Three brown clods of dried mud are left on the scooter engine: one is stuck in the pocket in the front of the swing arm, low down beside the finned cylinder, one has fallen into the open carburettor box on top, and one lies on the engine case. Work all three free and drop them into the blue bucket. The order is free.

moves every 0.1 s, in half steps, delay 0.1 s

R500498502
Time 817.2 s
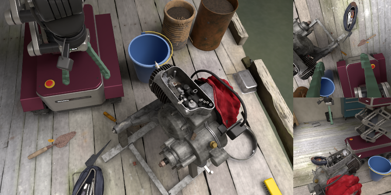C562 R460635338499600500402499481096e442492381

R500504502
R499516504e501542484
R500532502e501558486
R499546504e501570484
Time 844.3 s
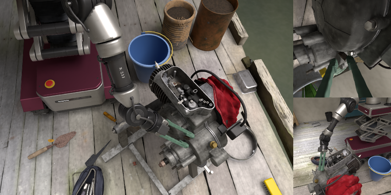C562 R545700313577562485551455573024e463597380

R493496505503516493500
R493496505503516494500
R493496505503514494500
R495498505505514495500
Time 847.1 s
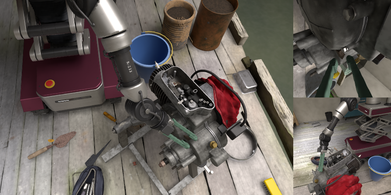C562 R547700312570569480563454563024e466593381

R488498518479486504500
R486502518485490503500
R492498513491494502500
R496496511
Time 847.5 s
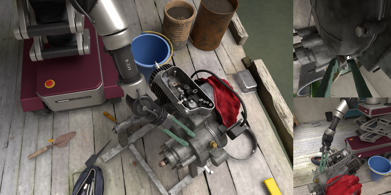C562 R546701314570568477559464572024e467590381

hold
hold
R495498507
R495500507
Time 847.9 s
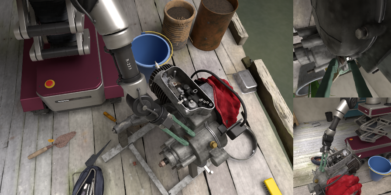C562 R546701315569568477559464573024e467591382

R494502509
R494502509
hold
hold
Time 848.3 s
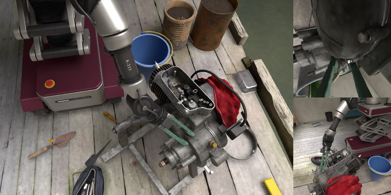C562 R546702315569568477559464573024e467592382

hold
R495498507
R495500507
hold
hold
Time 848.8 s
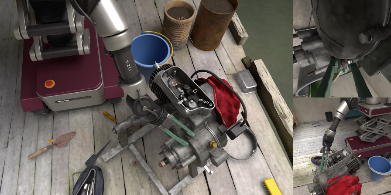C562 R546703315570568477559464573024e467592382

R495496507
R493494507
hold
hold
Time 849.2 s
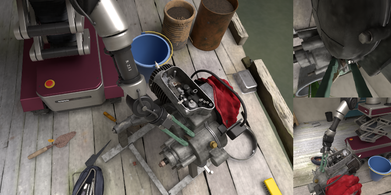C562 R546703315569568477559464573024e467592382

hold
R495494507500500500476
hold
hold
R495496505
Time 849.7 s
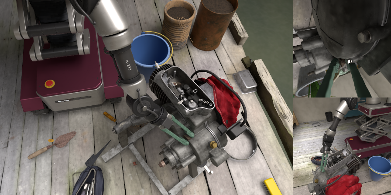C562 R546702315569568478559464573017e467592382

hold
hold
R497494506
R499492506
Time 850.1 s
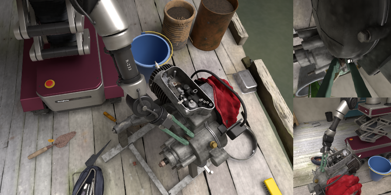C562 R546702315569568478559464573017e467591382

R501488506
R501488506
hold
hold
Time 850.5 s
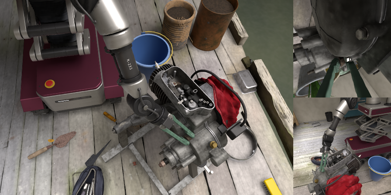C562 R546701314569569477559465573016e467591382

hold
R499488506
R497486506
R497484506
